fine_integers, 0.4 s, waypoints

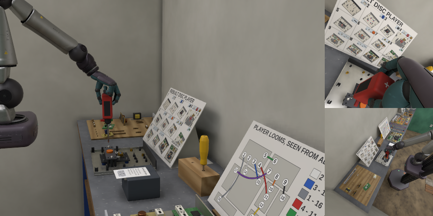R 444 82 1070, 0 0 -100, 98 -18 0, 36, tips 16 21 124, 24 71 125, 7 72 125, -10 43 56, -22 41 51. Base. Camera 254 -1436 1368, 27 94 -21, 96 -27 1
44410,8233,107044,24084,20153,-77,3591,1557,2054,12434,2444,7137,12536,687,7153,12524,-1042,4333,5561,-2215,4147,5090,0,0,0

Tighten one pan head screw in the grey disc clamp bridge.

44488,7934,105821,24263,20125,-113,2138,1891,5278,11420,2160,5477,12121,545,5574,11991,-1063,4364,5538,-2150,4149,5158,1,22,0
